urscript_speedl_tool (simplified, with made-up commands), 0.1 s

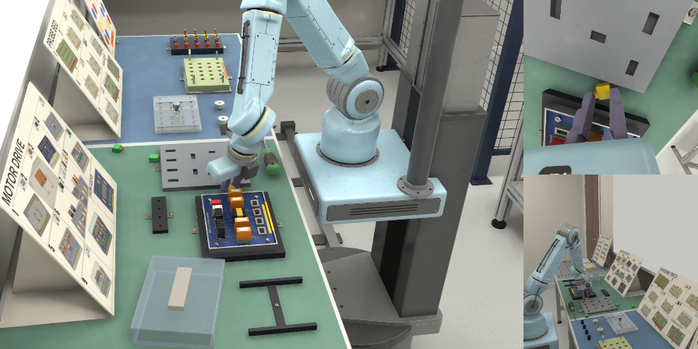R -32 830 1240, -18 96 21, 77 0 64, 23. Base. Camera 852, 2 54 84, 100 -4 0

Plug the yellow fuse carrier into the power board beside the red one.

speedl(in_tool([0.028, -0.010, -0.073, -0.05, 0.00, 0.17]), a=5)
rq_move(255)
set_base([0.000, 0.000, 0.00])
